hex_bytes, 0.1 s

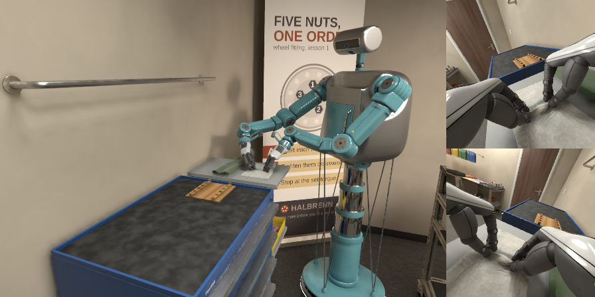R 148 460 1419, 36 91 -22, -40 -6 -91, 0, tips 15 36 126, 21 50 125, 5 51 125. L 212 460 1394, -42 90 13, 40 6 91, 0, tips 15 -36 125, 21 -51 126, 4 -52 125. Base. Camera 1439, 0 24 97, 100 1 0

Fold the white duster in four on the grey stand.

8037FB7F9800800800FFF7FE81F802800800800800800800800800800800800800FFF80E7887BE7F38567D07FF82F7F3800800800
